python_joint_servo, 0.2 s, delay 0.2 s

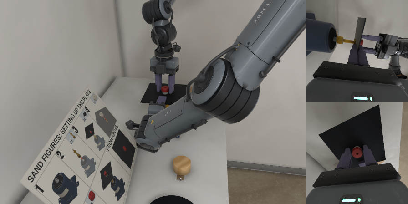R joints 72 23 -108 95 -66 -18 82, 402 -93 188, 0 0 -100, -98 20 0, 39. L joints 31 19 -77 50 -22 61 -73, 404 -34 168, 0 -100 6, 0 6 100, 6. Torso joints 633. Base. Camera 244 750 640, 21 -83 -51, -98 -21 -5
right.servo_j([1.261, 0.396, -1.881, 1.657, -1.158, -0.322, 1.436])
right.gripper.move(0.039)
left.servo_j([0.537, 0.339, -1.341, 0.879, -0.382, 1.064, -1.281])
left.gripper.move(0.006)
torso.move(0.633)
base.move(0.000, 0.000, 0.000)

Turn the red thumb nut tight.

right.servo_j([1.367, 0.353, -2.036, 1.673, -1.049, -0.241, 0.601])
left.servo_j([0.537, 0.337, -1.342, 0.875, -0.381, 1.069, -1.282])
left.gripper.move(0.000)
